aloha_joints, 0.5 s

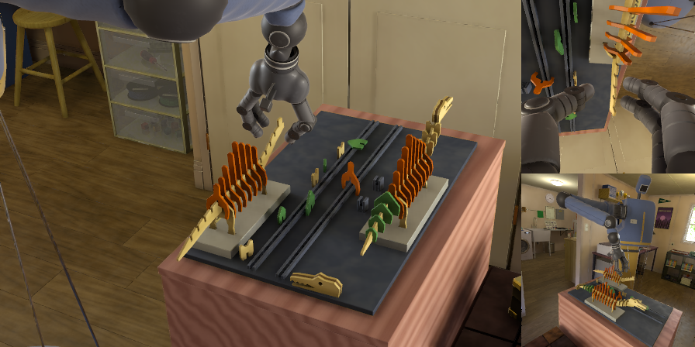R joints 97 56 -113 118 -55 5 10, 649 -227 166, 1 35 -94, -77 60 22, 39, tips 0 -32 177, 15 30 178, -15 30 178. Torso joints 842. Base. Camera 284 -1552 927, 20 82 -53, 96 -27 -5
[1.695, 0.984, -1.979, 2.064, -0.954, 0.084, 0.173, 0.26, 0.000, -0.032, 0.177, 0.015, 0.030, 0.178, -0.015, 0.030, 0.178, 0.842, 0.000, 0.000, 0.000]

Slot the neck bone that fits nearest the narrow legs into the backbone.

[1.734, 0.867, -2.033, 1.882, -0.983, 0.317, -0.408, 0.26, 0.000, -0.031, 0.177, 0.015, 0.031, 0.178, -0.015, 0.030, 0.178, 0.841, 0.000, 0.000, 0.000]
